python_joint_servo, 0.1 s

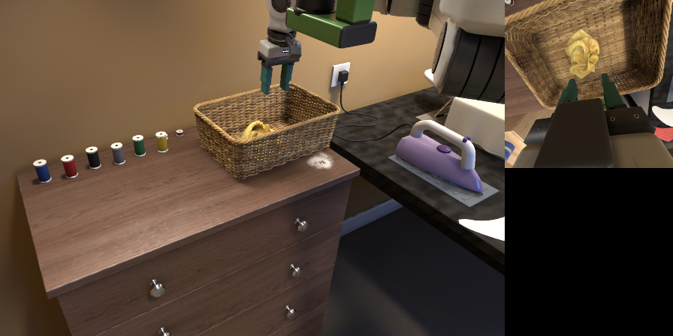R joints 53 88 -92 87 -95 83 -142, 866 -66 201, 11 -1 -99, -6 -100 0, 47. Torso joints 513. Camera 72 517 608, 69 -45 -56, -53 -85 2
arm.servo_j([0.919, 1.541, -1.606, 1.517, -1.667, 1.445, -2.478])
arm.gripper.move(0.047)
torso.move(0.513)

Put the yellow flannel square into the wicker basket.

arm.servo_j([0.958, 1.569, -1.563, 1.611, -1.641, 1.498, -2.428])
torso.move(0.519)
